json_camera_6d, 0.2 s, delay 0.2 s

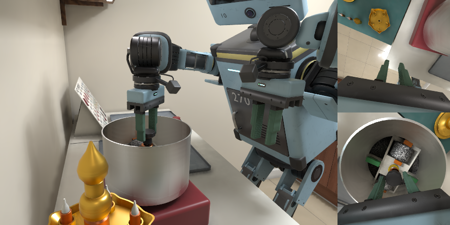R -57 54 633, -2 96 27, -43 24 -87, 49. L 194 47 493, -3 96 28, -46 -26 85, 27. Base. Camera 1261, 2 -96 -28
{"right": {"position": [-0.057, 0.054, 0.633], "rotation": [0.904, 0.133, -0.405, -0.426, 0.238, -0.873], "gripper": 0.049}, "left": {"position": [0.194, 0.047, 0.493], "rotation": [-0.886, 0.108, -0.452, -0.464, -0.258, 0.847], "gripper": 0.027}, "base": [0.000, 0.000, 0.000]}

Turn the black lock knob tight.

{"right": {"position": [-0.057, 0.053, 0.633], "rotation": [0.907, -0.089, 0.411, 0.420, 0.257, -0.870], "gripper": 0.049}, "left": {"position": [0.194, 0.047, 0.493], "rotation": [-0.886, 0.108, -0.452, -0.464, -0.258, 0.847], "gripper": 0.027}, "base": [0.000, 0.000, 0.000]}
